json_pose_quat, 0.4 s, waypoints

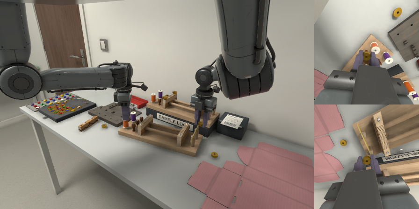R 485 -100 109, 0 -1 -100, 3 100 -1, 25. L 335 202 110, 0 0 -100, 77 64 0, 23. Base. Camera -168 -340 503, 73 53 -42, 59 -81 1
{"right": {"position": [0.485, -0.100, 0.109], "rotation": [0.002, 0.015, 1.000, -0.003], "gripper": 0.025}, "left": {"position": [0.335, 0.202, 0.110], "rotation": [0.000, 0.426, 0.905, 0.000], "gripper": 0.023}, "base": [0.000, 0.000, 0.000]}

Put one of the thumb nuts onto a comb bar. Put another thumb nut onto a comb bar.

{"right": {"position": [0.482, -0.050, 0.109], "rotation": [0.001, -0.354, 0.935, 0.001], "gripper": 0.000}, "left": {"position": [0.347, 0.147, 0.110], "rotation": [0.001, 0.177, 0.984, 0.000], "gripper": 0.000}}
